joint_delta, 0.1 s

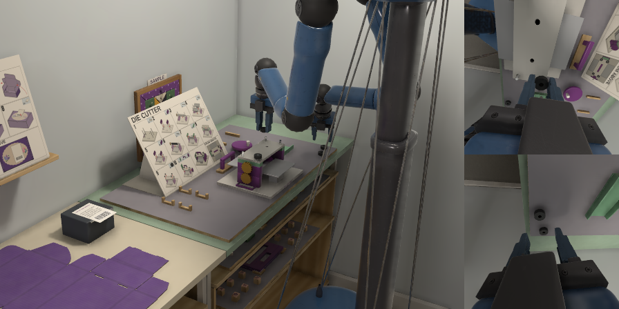R joints 5 -33 117 -23 -76 -106, 249 -315 94, 11 -39 -92, 97 26 0, 52. L joints -43 8 101 0 -109 133, 376 -57 189, 0 -1 -100, 100 1 0, 27. Torso joints 831. Base. Camera -625 1845 1001, 47 -79 -39, -86 -52 1

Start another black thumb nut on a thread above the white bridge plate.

R496499500500500504500 L481521455499524639473 B500500500
